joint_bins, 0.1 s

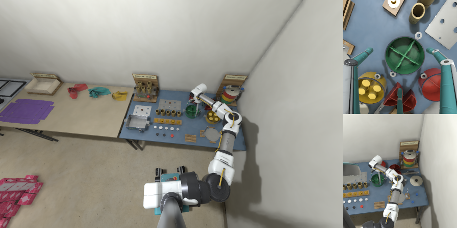R joints 91 36 -103 69 95 -77 40, 702 -303 102, -1 0 -100, 99 -12 -1, 174, tips 0 -94 199, 81 47 200, -81 46 200. Torso joints 393. Base. Head -4 59. Camera 61 -13 1103, 51 -3 -86, -7 -100 0

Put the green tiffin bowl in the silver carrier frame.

127 126 128 126 127 129 129 253 128 128 128 128 128 128 128 128 128 128 128 128 128 128 128
